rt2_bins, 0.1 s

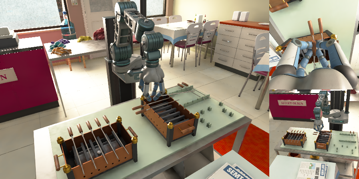R 556 -161 184, -1 1 -100, -50 87 1, 19, tips 0 -19 156, 19 0 157, 0 19 156, -18 0 156. Base. Camera 1155 -561 623, -78 40 -49, 48 88 -3

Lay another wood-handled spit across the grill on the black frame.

0 137 114 126 129 128 142 249 128 128 128 128 128 128 128 128 128 128 128 128 128 128 128
